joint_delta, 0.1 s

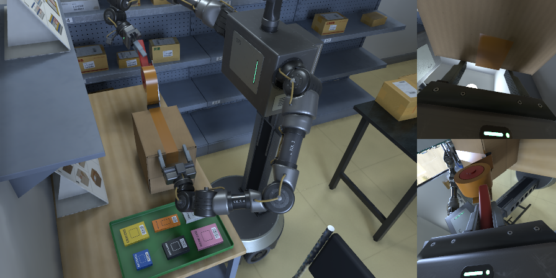R joints 113 63 -111 95 -70 66 -53, 438 -330 380, -31 78 -55, -6 -59 -81, 22. L joints 36 39 -52 83 -35 60 36, 487 121 232, -9 -96 27, 100 -10 0, 85. Torso joints 818. Base. Camera 807 938 1123, -36 -63 -68, -89 45 6

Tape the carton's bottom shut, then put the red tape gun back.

R472506509499529502500478 L503500494496498498495501 B500500500
